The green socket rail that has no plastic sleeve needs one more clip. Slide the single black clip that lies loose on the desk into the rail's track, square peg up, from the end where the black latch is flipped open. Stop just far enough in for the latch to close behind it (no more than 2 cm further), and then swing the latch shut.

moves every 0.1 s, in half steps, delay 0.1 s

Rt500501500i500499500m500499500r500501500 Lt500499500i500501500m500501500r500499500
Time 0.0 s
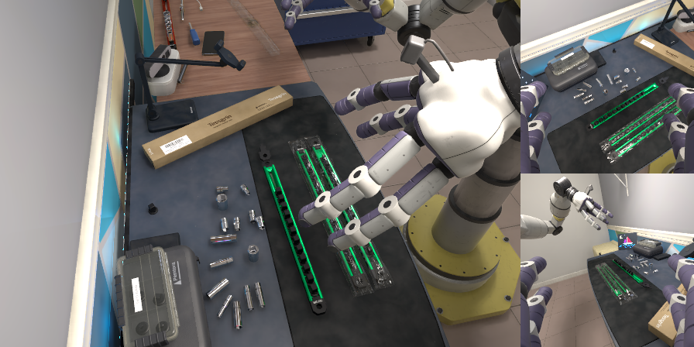C549 R541628508492507401402517509202t529383735i529616735m471616735r471384735e637697607 L527611353435573520531502595202t529617735i529383734m471383734r471617734e646608256

Rt500512500i500488500m500488500r500512500 L496502502t500488500i500512500m500512500r500488500
R498502498502500500500 L490506504500498500500i500512500m500512500r500488500
R498504494t500510500i500489500m500489500r500511500 L484508508500496500500t500489500i500511500m500511500r500489500
R496504494504500500500t500506499i500490499m500490499r500510499 L482510510500494500500t500494500i500511500m500511500r500489500
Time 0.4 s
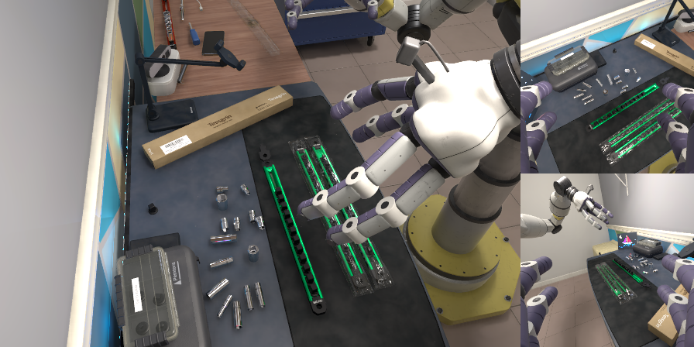C549 R540628508492508401402517509184t529395735i529605735m471605735r471395735e637697607 L526612353434573519530502595186t529606735i529395735m471395735r471605735e646606256

R498504496t500505500i500489500m500489500r500511500 L482512506t500495500i500511500m500511500r500489500e498468498
R498504496504500500500t500506500i500489500m500489500r500511500 L480512506502496502500t500495500i500511500m500511500r500489500e466548510
R496508490504500500500t500507500i500489500m500489500r500511500 L474518512504496500500t500493500i500511500m500511500r500489500e430602525
R492508488506500502500t500508500i500489500m500489500r500511500 L462524520502492500500t500492500i500511500m500511500r500489500e407604539
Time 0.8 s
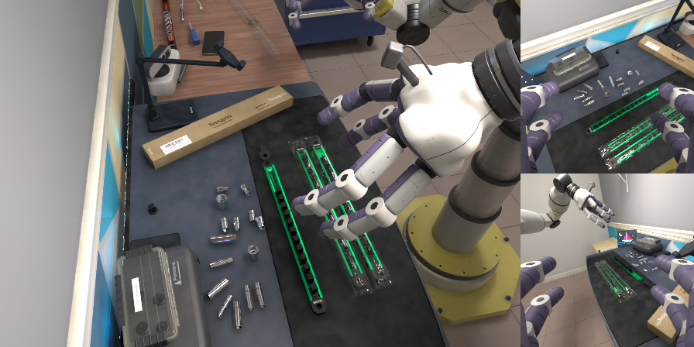C549 R540629507492510401402517510165t529402735i529592735m471592735r471407735e636696608 L522615355434573517526502596166t529598735i529407735m471407735r471593735e645600255

R492510488508500502500t500508500i500489500m500489500r500511500 L454528527498488500500t500492500i500511500m500511500r500489500
R490514482512500500500t500509500i500489500m500489500r500511500 L444536531498484500500t500492500i500511500m500511500r500489500
R488520476516502500500t500509500i500488500m500488500r500512500 L434542533498482500500t500492500i500512500m500512500r500488500
R486524472518502502500t500509500i500489500m500489500r500511500 L428544537500482502500t500491500i500512500m500512500r500488500
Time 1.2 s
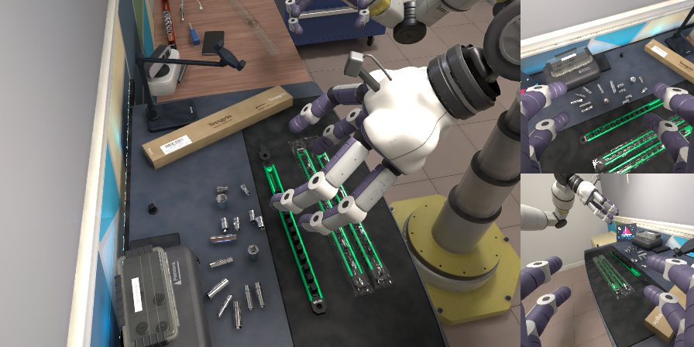C549 R538632503493517402402516510140t529413735i529579735m471579735r471421735e632695608 L512621359433573511518501598142t529588735i529421735m471421735r471579735e626618264

R482524470520502504500t500509500i500488500m500488500r500512500 L426546539500482502500t500491500i500512500m500512500r500488500
R482526466520500502500t500509500i500488500m500488500r500512500 L426548537500482502500t500490500i500512500m500512500r500488500
R482526466520500502500t500510500i500488500m500488500r500512500 L426548539500482502500t500490500i500512500m500512500r500488500
R482528466520502502500t500510500i500488500m500488500r500512500 L426548539500480502500t500490500i500512500m500512500r500488500
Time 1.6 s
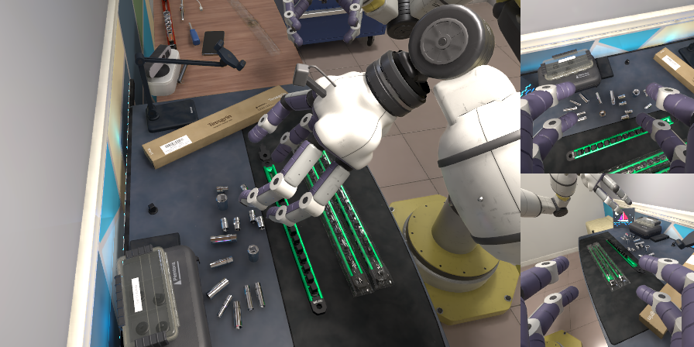C549 R535637498492528404402513512118t529423735i529566735m471566735r471434735e625690610 L498629366432573504507501600119t529578735i529433735m471433735r471567735e607630277

R482528466520502502500t500510500i500488500m500488500r500512500 L426546537500480502500t500491500i500512500m500512500r500488500
R482528466520502502500t500511500i500488500m500488500r500512500e462480490 L426546537498482502500t500489500i500512500m500512500r500488500
R482528466522502502500t500512500i500488500m500488500r500512500e460480487 L426548537500482504500t500488500i500512500m500512500r500488500e445510553
R482528464522502504500t500512500i500488500m500488500r500512500 L426548537500482504500t500488500i500512500m500512500r500488500e449486541
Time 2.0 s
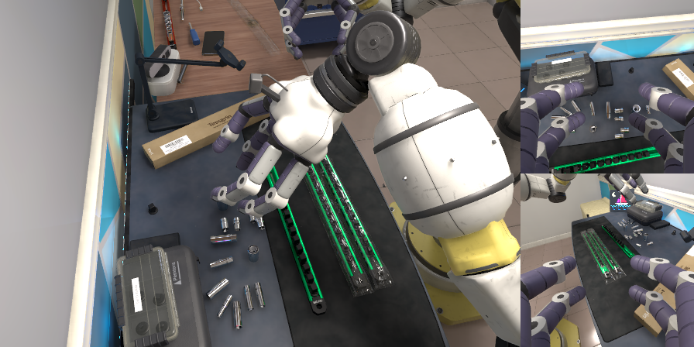C549 R531645490492543410401510514087t529438735i529551735m471551735r471449735e617686609 L481640374433574493491501600089t529563735i529449735m471449735r471551735e592638291

R484528466520502504500t500512500i500487500m500487500r500513500 L430546535500482504500t500488500i500512500m500512500r500487500e452480537
R484528466520502502500t500512500i500487500m500487500r500513500 L430544537502484502500t500487500i500512500m500512500r500487500e452480539
R482528466520500502500t500512500i500487500m500487500r500513500 L426548539502484502500t500487500i500512500m500512500r500487500e451478543
R482530464520500502500t500513500i500488500m500488500r500512500 L426548535502484502500t500487500i500512500m500512500r500488500e451470543
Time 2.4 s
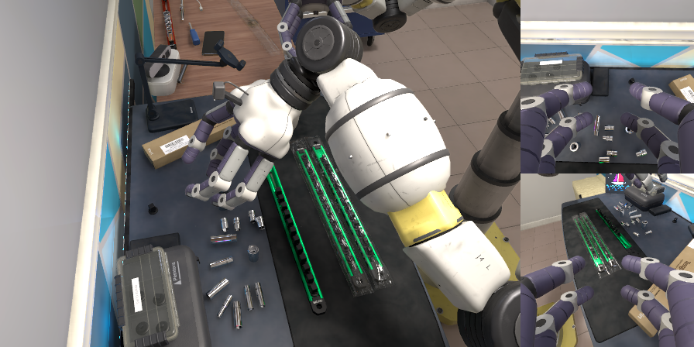C549 R527651484491554416401507515061t529451735i529537735m471537735r471463735e609681606 L468649380434574485479501598063t529550735i529462735m471462735r471537735e580634301

R482530464520502502500t500513500i500494500m500494500r500506500 L426546535502484504500t500487500i500506500m500506500r500494500e453478549
R484528466520502504500t500513500i500496500m500496500r500504500 L428544537502484504500t500487500i500505500m500505500r500496500e453474551
R484526468518502504500t500501499i500498499m500498499r500503499 L428548537502484502500t500498499i500502499m500502499r500498499e451466553
R486524472516500502500t500504498i500490497m500490497r500510497 L428546535502484502500t500495498i500511497m500511497r500490497e453468557
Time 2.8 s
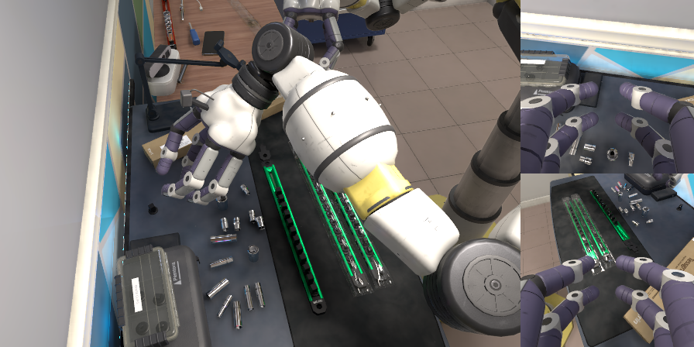C549 R523659476490567426401503516032t529469735i529527735m471527735r471473735e600676601 L450660387437573475464502593033t529531735i529472735m471472735r471527735e569629312

R488520476514500502500t500505500i500499500m500499500r500501500 L430544535502486502500t500495500i500501500m500501500r500499500e459484563
R488518478512500502500t500507499i500493498m500493498r500507498 L436542533502486502500t500492499i500507498m500507498r500493498e463482560
R492514484510502502500t500512496i500485494m500485494r500515494 L448534529502488502500t500487496i500514494m500514494r500485494e471482550
R496510490508502502500t500501501i500504501m500504501r500496501 L462522520502492504500t500499500i500497501m500497501r500503501e480492538
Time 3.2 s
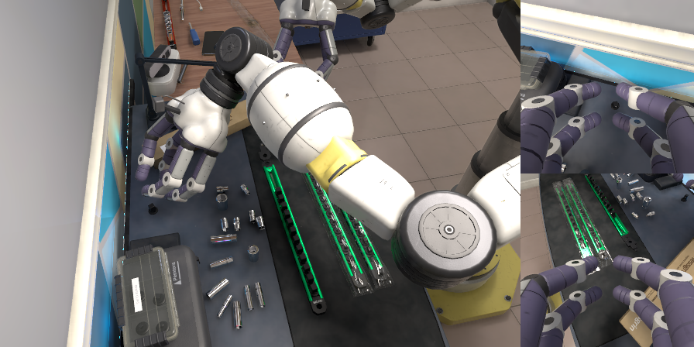C549 R520663471490574433401501515021t529474734i529521733m471521733r471479733e594672596 L436669394441574467453502588021t529525734i529479733m471479733r471521733e558623327

R496506494 L476516514
L486510508502500502500t500506503
R498502498500500500500
hold
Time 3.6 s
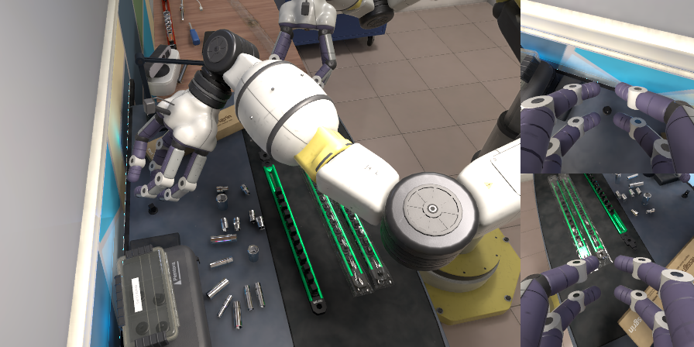C549 R520665470489575435401500516025t529474735i529525734m471525734r471475734e592671595 L432672396442573465450501587025t529525734i529475734m471475734r471524734e555622334

L500500500r500501500
hold
hold
L496508496
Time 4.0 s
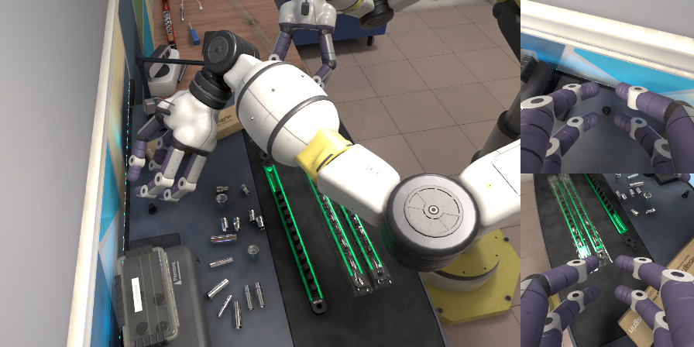C549 R520665470489575435401500516026t529474735i529526734m471526735r471474734e592671595 L432672396441573466450500587026t529526735i529475734m471475734r471525735e555622334

L490518492500498500500
R500500500 L480532488500496500500
L476540486
L478538486500498502500
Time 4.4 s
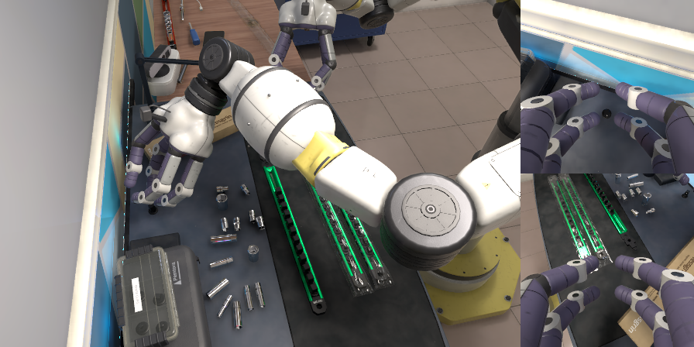C549 R520665470489576435401500516026t529474735i529526735m471526735r471474734e592671595 L429676394442574465449500586026t529526735i529475734m471475734r471526734e555623335

L484530488
L490520494
L494516496e498492496
hold
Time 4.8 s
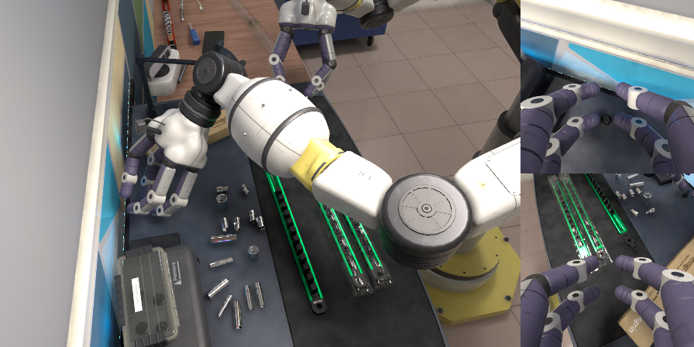C549 R520665470489576435401500516026t529474735i529526735m471526735r471474734e592671595 L426682393442573464448500585026t529526735i529475734m471475734r471526735e555625336

L498502498
hold
Lt500495500i500505500m500505500r500495500
hold
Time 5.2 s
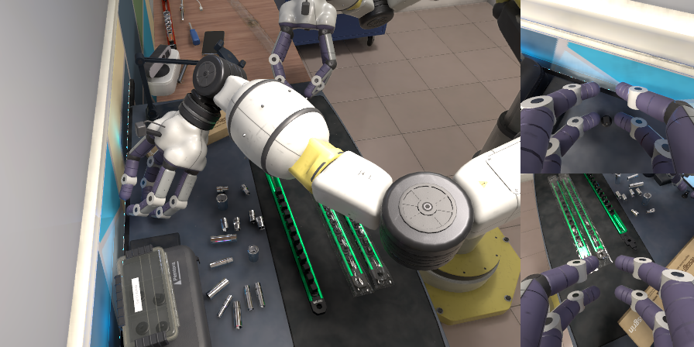C549 R520664470489575435401500516026t529474735i529526735m471526735r471474734e592671595 L425683392441573465448500586026t529526735i529475734m471475734r471526735e555624336

Lt500495500i500505500m500505500r500495500
Lt500495500i500505500m500505500r500495500
Lt500495500i500505500m500505500r500495500
Lt500495500i500505500m500505500r500495500
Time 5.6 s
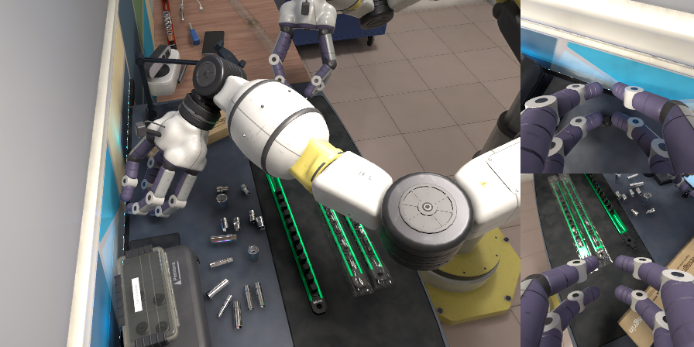C549 R520665470489575435401500516026t529474735i529526735m471526735r471474734e592671595 L425683392441573465448500586013t529519735i529481735m471481735r471519735e555624335

Lt500495500i500505500m500501500r500499500
Lt500495500i500505500
Lt500495500i500505500
Lt500496500i500505500
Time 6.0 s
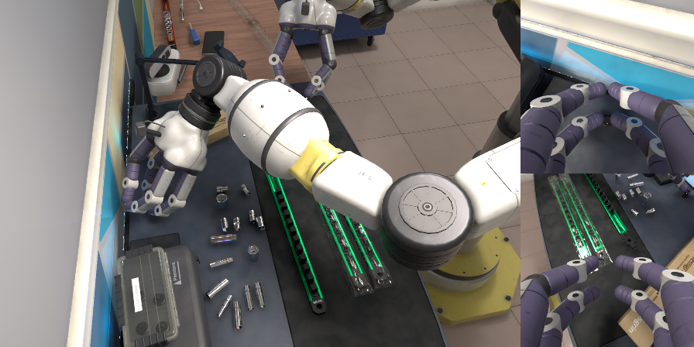C549 R520665470489575435401500516026t529474735i529526735m471526735r471474734e592671595 L425683392441573465448500586000t529512735i529487735m471482735r471518735e555624335

Lt500496498i500507497m500509497r500491497
Lt500490494i500517491m500520492r500480492
Lt500494496i500510494m500513495r500487495
Lt500500499i500501499m500504498r500496498
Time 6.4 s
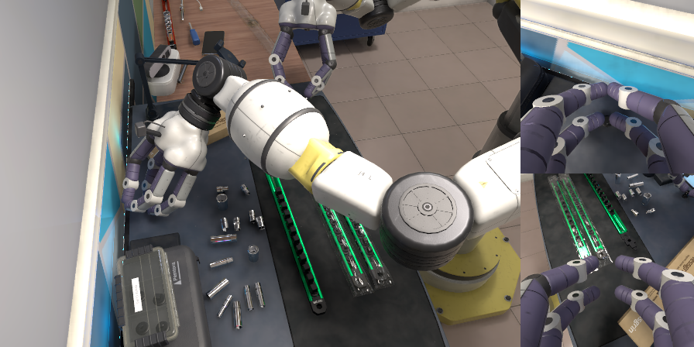C549 R520665470489575435401500516026t529474735i529526735m471526735r471474734e592671595 L425683392441573465448500586000t529510734i529490734m471484735r471516734e555624335

Lt500501500i500500499
L502498500
L504490502i500501500r500496499
L508480504i500501500
L512464508t500492496i500512495m500516494r500485494
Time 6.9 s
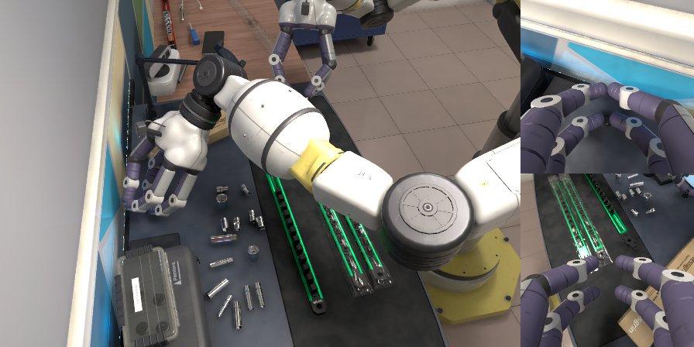C549 R520665470489575435401500516026t529474735i529526735m471526735r471474734e592671595 L426682392441573465448500586000t529512734i529488733m471483734r471517734e555624335

L518450512t500483493i500524489m500527488r500473488
L524444516t500482492i500526487m500529486r500471486
L530448520500500498500t500489495i500516492m500521491r500479491
L546462525500506498500t500496497i500508496m500513495r500488495
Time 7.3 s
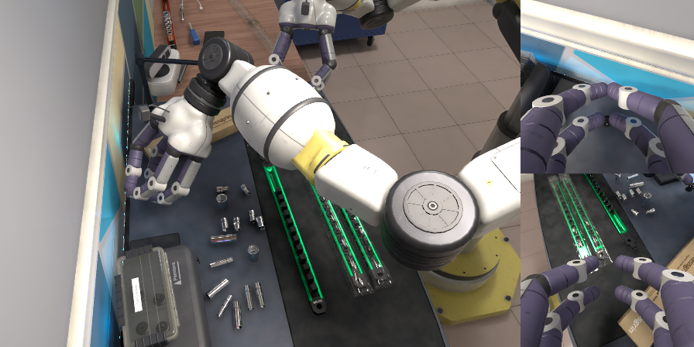C549 R520665470489575435401500516026t529474735i529526735m471526735r471474734e592671595 L429673395441573465449499586000t529510733i529490733m471484734r471516734e555620333

L562472533500512498500t500502500i500499500m500504499r500496499
L579486541500518498500t500503500i500498500m500504499r500497499
L589496547500522498500
R500500500 L595504549498520498500
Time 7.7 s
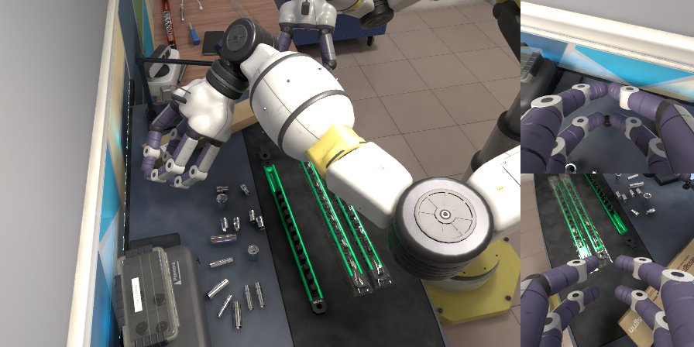C549 R520664470489575435401500516026t529474735i529526735m471526735r471474734e592671595 L441666401438573470456499590000t529512733i529489733m471483735r471517735e557619328

L593506549498520496500t500492497i500511496m500515494r500485494
L593512551500520496500t500484493i500523490m500527488r500473488
L595514549500522496500t500481491i500527486m500532484r500468484
L593516547500524496500t500487494i500519491m500525489r500475489
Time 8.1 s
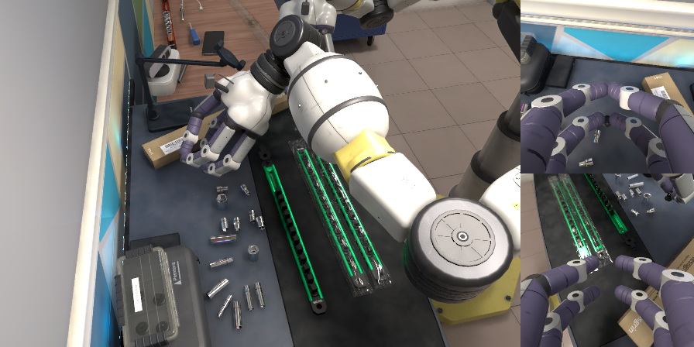C549 R520665470489575435401500516026t529474735i529526735m471526735r471474735e592671595 L460667412433572480471499596000t529511732i529491732m471484735r471516734e561621321

L587516547500524496500t500494497i500510495m500516493r500484493
L581518543500520494500t500500499i500501499m500508497r500492497
L568514535500516496500t500503501i500496501m500503499r500497499
L546510525500512496500t500503501i500496501
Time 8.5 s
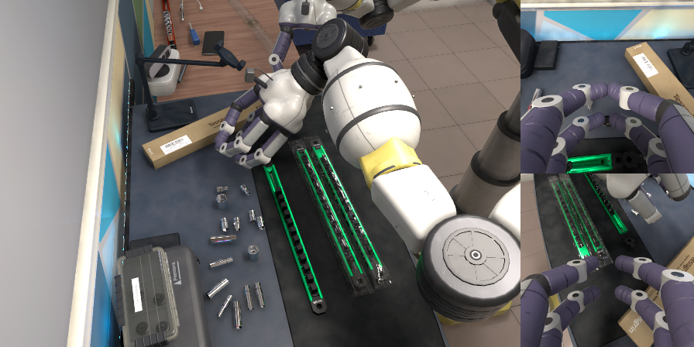C549 R520664470489575435401500516026t529474735i529526735m471526735r471474735e592671595 L479669422431572491487500599000t529511732i529490732m471484735r471516734e565624316

L528508516m500504498
L512504508t500493497i500510496m500515494r500485494
Lt500484493i500523490m500527488r500474488
L500502500500502498500t500480491i500528486m500532484r500468484
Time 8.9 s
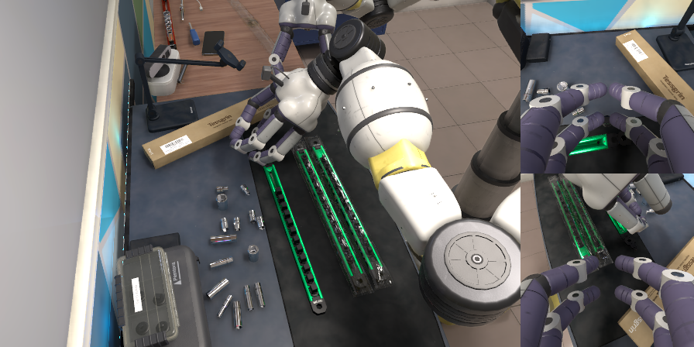C549 R520664470489575435401500516026t529474735i529526735m471526735r471474735e592671595 L486671426431573494492500600000t529513733i529488733m471483735r471517734e565625315

Lt500487494i500518491m500525488r500476489
Lt500494497i500509496m500516493r500484493
Lt500500499i500501500m500508497r500492497
Lt500504501i500496502m500503499r500497499
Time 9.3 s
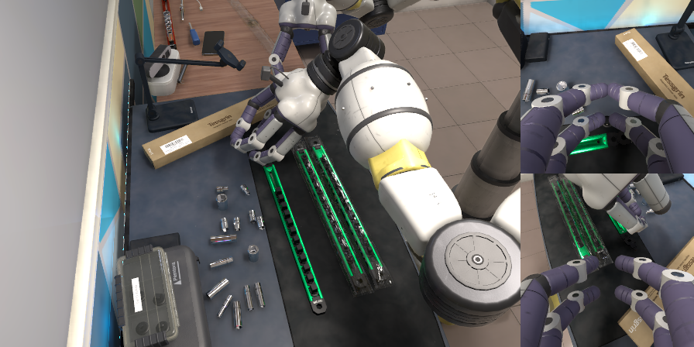C549 R520664470489575435401500516026t529474735i529526735m471526735r471474735e592671595 L486671426432573495493500600000t529511732i529491732m471485734r471516734e565625315

hold
hold
Lt500493498i500508496m500514495r500486495
Lt500485493i500521489m500525488r500475488
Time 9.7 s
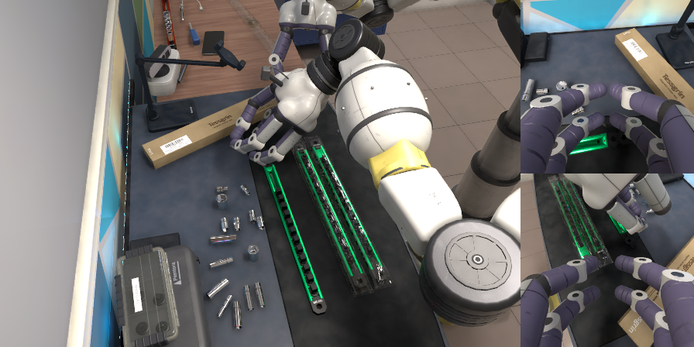C549 R520664470489575435401500516026t529474735i529526735m471526735r471474735e592671595 L486671426432573495493500600002t529514733i529487734m471483735r471517734e565625315

Lt500480491i500528486m500532484r500468485
Lt500487494i500519491m500525488r500475489
Lt500494497i500510495m500517492r500483493
Lt500500499i500502499m500509496r500492497
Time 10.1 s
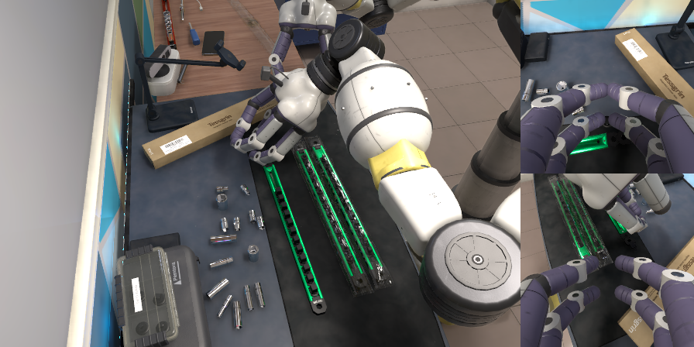C549 R520664470489575435401500516026t529474735i529526735m471526735r471474735e592671595 L486671426432573495493500600000t529510732i529491732m471484734r471515734e565625315

Lt500504501i500496502m500503499r500497499
Lt500504501i500496502
hold
Lt500493498i500510496m500515494r500486495
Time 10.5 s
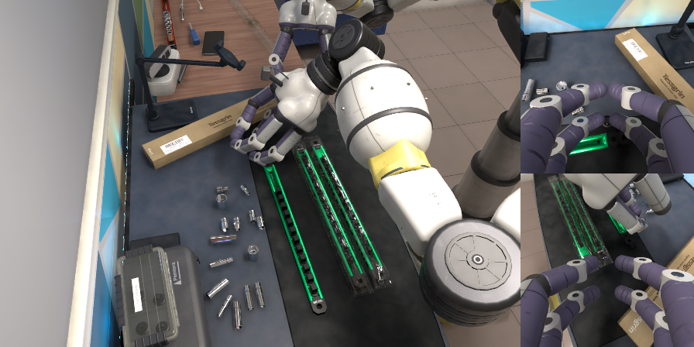C549 R520664470489575435401500516026t529474735i529526735m471526735r471474735e592671595 L486671426432573495493500600002t529514733i529487733m471483735r471516734e565625315

Lt500484493i500523489m500527488r500474488
Lt500480491i500528486m500532484r500469485
Lt500486494i500520490m500527488r500474488
Lt500492497i500511495m500519492r500482493
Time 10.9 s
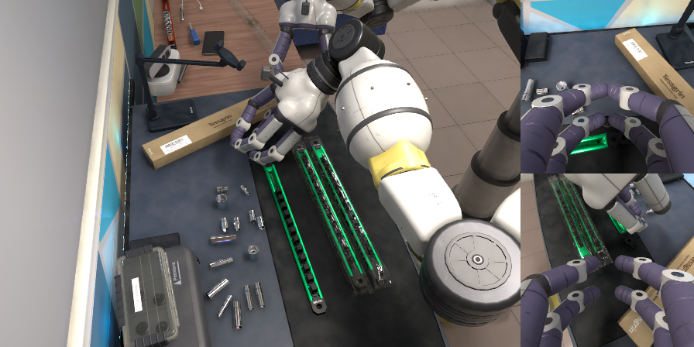C549 R520664470489575435401500516026t529474735i529526735m471526735r471474735e592671595 L486671426432573495493500600000t529510732i529491732m471485734r471515734e565625315

Lt500499499i500503498m500510495r500490496
Lt500504501i500495502m500503499r500498499
Lt500504501
Li500496501
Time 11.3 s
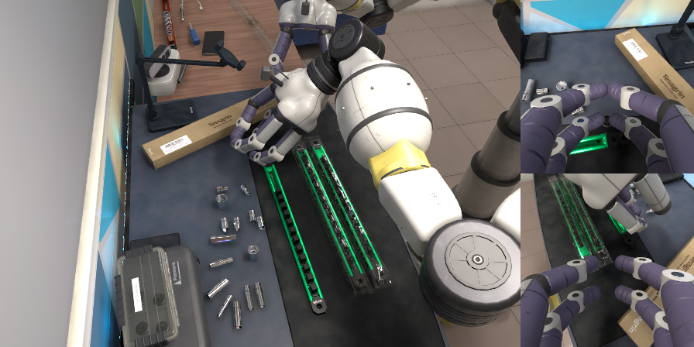C549 R520664470489575435401500516026t529474735i529526735m471526735r471474735e592671595 L486671426432573495493500600000t529513732i529488733m471483734r471516734e565625315

Lt500493497i500510495m500515494r500485494
Lt500484493i500523489m500526488r500474488
Lt500480491i500528486m500532484r500469485
Lt500485493i500521489m500528486r500473487
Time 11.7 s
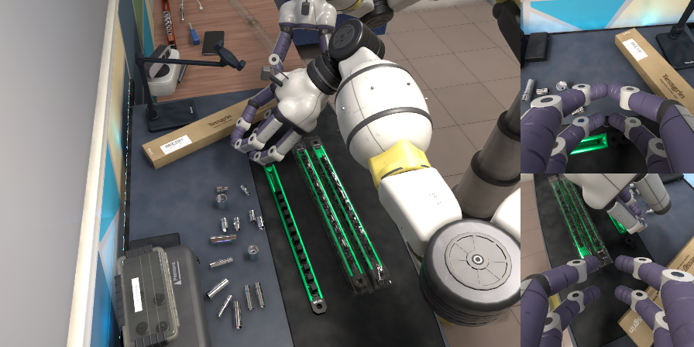C549 R520664470489575435401500516026t529474735i529526735m471526735r471474735e592671595 L486671426432573495493500600000t529511731i529491731m471485734r471515734e565625315

Lt500492496i500513494m500520491r500481492
Lt500498499i500504498m500512495r500490496
Lt500504502i500496502m500504499r500498500
Lt500504501i500495502m500503498r500499499
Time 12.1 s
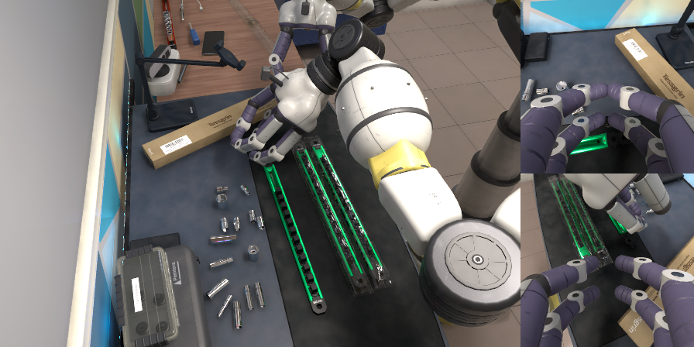C549 R520664470489575435401500516026t529474735i529526735m471526735r471474735e592671595 L486671426432573495493500600000t529511732i529491731m471484734r471514733e565625315

Lm500503499
Lt500498499i500503499m500508497r500492497
Lt500488495i500517493m500520491r500480492
Lt500480491i500528486m500531485r500470486
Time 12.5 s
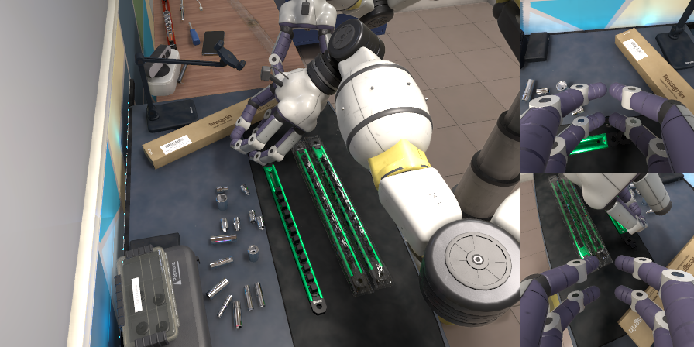C549 R520664470489575435401500516026t529474735i529526735m471526735r471474735e592671595 L486671426432573495493500600000t529513732i529488733m471484734r471515734e565625315

Lt500482492i500525487r500471486
Lt500488495i500517492m500518492r500483492
Lt500495498i500509496m500509496r500492496
Lt500506503i500494504m500498503r500503503
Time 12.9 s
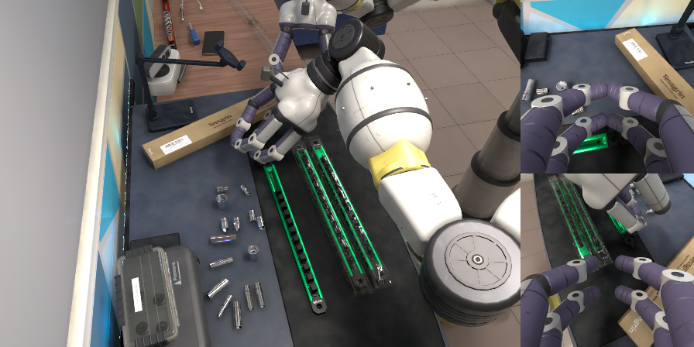C549 R520664470489575435401500516026t529474735i529526735m471526735r471474735e592671595 L486671426432573495493500600000t529510732i529491732m471490732r471510732e565625315

Lt500506502i500494503
Lr500502502
Lt500501501i500500501m500501500r500499501
Lr500498500
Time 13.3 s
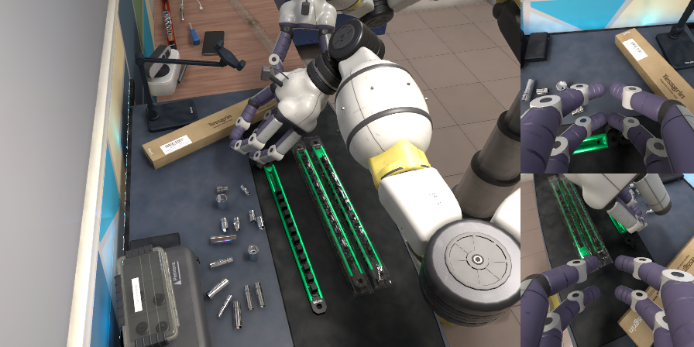C549 R520664470489575435401500516026t529474735i529526735m471526735r471474735e592671595 L486671426432573495493500600006t529516734i529485735m471488735r471513734e565625315

Lt500504500i500503500m500502499
L502500500500502500500t500499499i500504498m500505498r500496498
L502502502500506502500t500492496i500513494m500515494r500486494
L502504502502514504500t500486495i500517491m500520491r500481491
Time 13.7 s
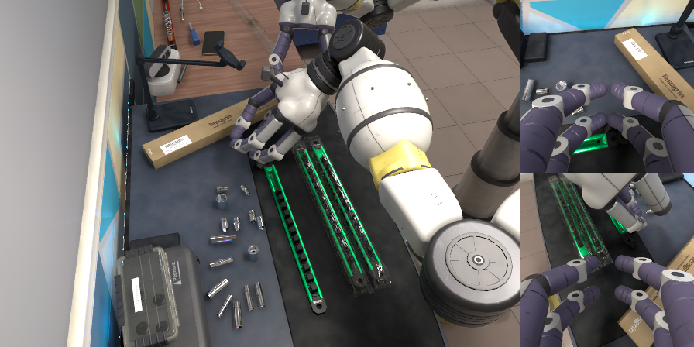C549 R520664470489575435401500516026t529474735i529526735m471526735r471474735e592671595 L486671426432573496494500600003t529517734i529489734m471489734r471511734e565624315

L502508500502522504500t500499501i500499501m500501500r500499500
L504510500502528506500m500499501
L504512502504534508500i500497502r500500501
L504512502504538508500t500498500i500499501r500499500
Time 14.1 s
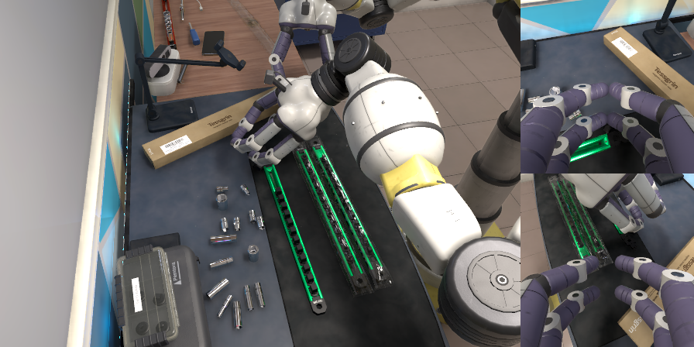C549 R520664470489575435401500516026t529474735i529526735m471526735r471474735e592671595 L486673427429571507509500600000t529514734i529490734m471489735r471512735e570624308

L504512500504538508500t500497500
L506512502504538508500t500497500i500499500
L506512502504538508500t500499500m500501499r500499499
L506510500506536508500t500497498i500507497m500508496r500492496
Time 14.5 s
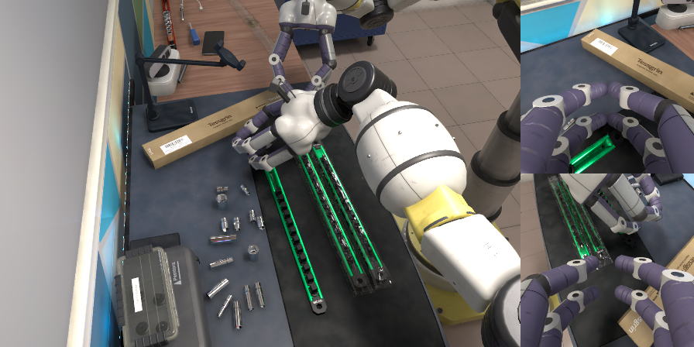C549 R520664470489575435401500516026t529474735i529526735m471526735r471474735e592671595 L487675428430567524532500595000t529513735i529489735m471488735r471512735e580623295

L504510500506534508500t500493497i500513495m500513494r500487494
L504508500504526506500t500493497i500513495
L502506500502520504500t500498499i500504498m500505498r500495498
L500508500502512502500t500499499i500502499m500503499r500497499
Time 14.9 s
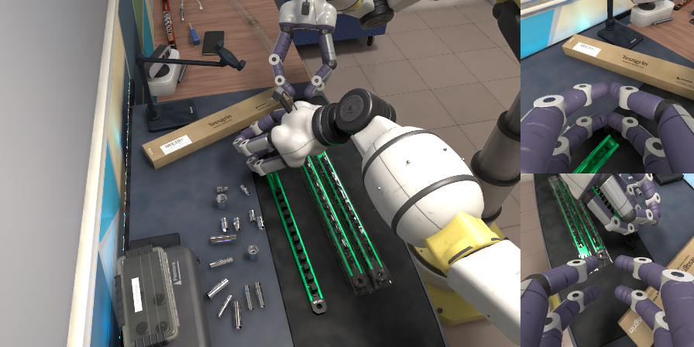C549 R520664470489575435401500516026t529474735i529526735m471526735r471474735e592671595 L488677429433563540552500585000t529512734i529491734m471490734r471511734e589621286

L500510498t500500499
L500512500
L500510502
L500508502
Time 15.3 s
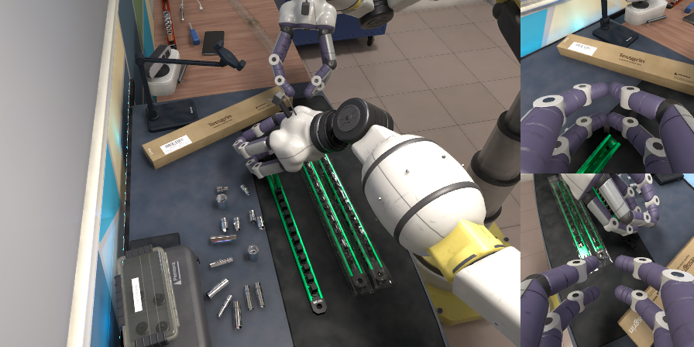C549 R520664470489575435401500516026t529474735i529526735m471526735r471474735e592671595 L488679430435562544556500583000t529513734i529490734m471489734r471511734e591621284

Lm500503498r500497498
hold
Lt500498500
Lm500502499r500498499
L498502500
L496502500i500503499
L494502502498500498500t500498499
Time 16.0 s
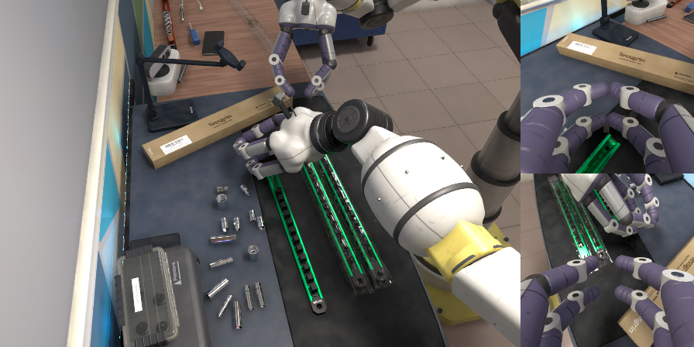C549 R520664470489575435401500516026t529474735i529526735m471526735r471474735e592671595 L488679430435562544556500583000t529513734i529490734m471489734r471511734e591621285

L492502506496500494500m500501499r500499499
L486502508492500488500
L484504510490500484500e458472529
L482504510488500482500e452468535
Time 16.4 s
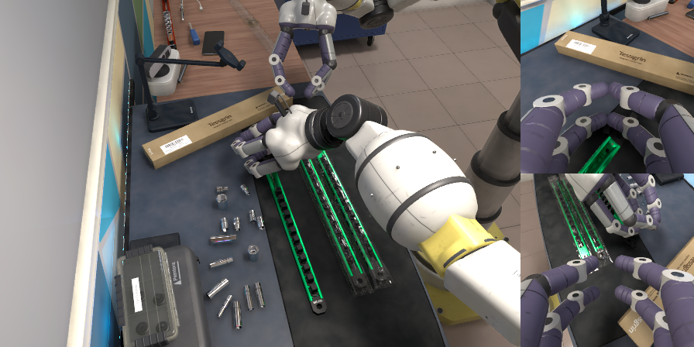C549 R520664470489576435401500516026t529474735i529526735m471526735r471474735e592671595 L486680431438565543556500583000t529513734i529490734m471489733r471511733e587620287

L482504512488500482500
L480506512486500480500
L480506512486500480500
L484508512486500480500
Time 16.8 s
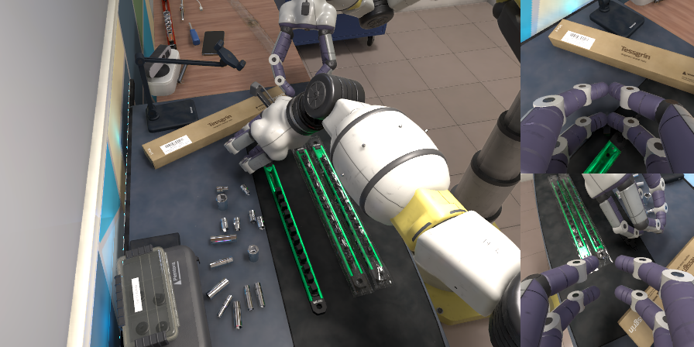C549 R520665470489576435401500516026t529474735i529526735m471526735r471474735e592671595 L483681433447576537557500582000t529513734i529490734m471489733r471512733e578614295

L486508510488500484500
L488508508490498488500
L492508504492498490500
L496504504
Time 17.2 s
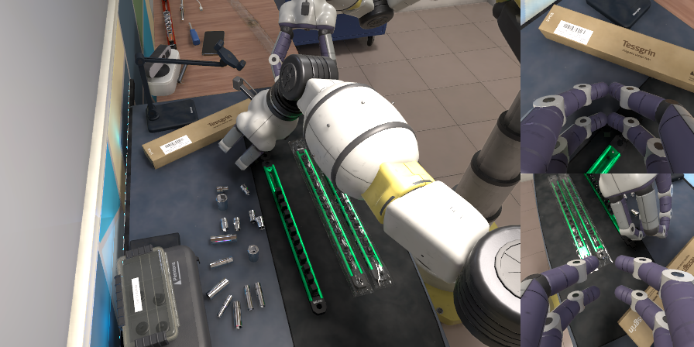C549 R520665470489576435401500516026t529474735i529526735m471526735r471474735e592671595 L481683435457585530557500582000t529513734i529490734m471489733r471512733e569611304

L496500502m500502499
L496496502502500502500
L494494504502500504500r500498499
L494490504504500506500
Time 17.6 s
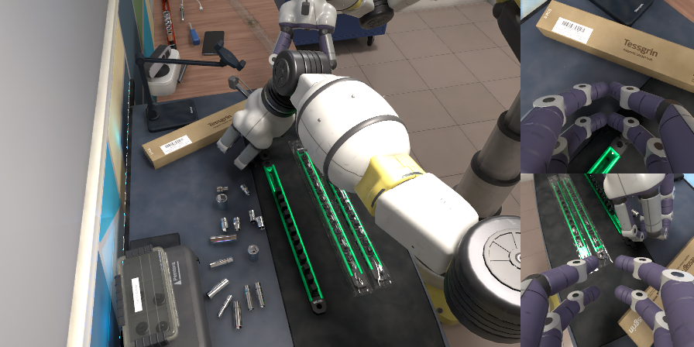C549 R520664470489575435401500516026t529474735i529526735m471526735r471474735e592671595 L480683435459586529557500582000t529513734i529490734m471489733r471512733e568610306

L496488502504500508500r500498500
L500486500504498508500t500502500i500499500m500498501r500502501
L504488498504496508500t500508500i500490500m500490501r500510501
L506484494506492510500t500512501i500484501m500484502r500516501
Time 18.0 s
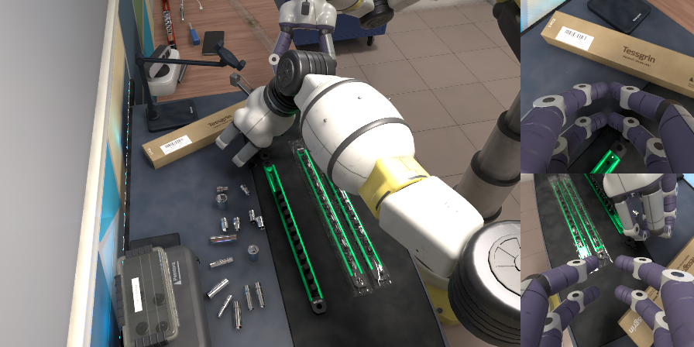C549 R520664470489575435401500516026t529474735i529526735m471526735r471474735e592671595 L479681436455584530556500583000t529513734i529490734m471489733r471512733e569611304

L512480490510488514500t500511501i500485501m500485501
L520478486510484516500t500506500m500491500
L526482482508484514500m500497500
L524488486506488512500i500499500r500500499
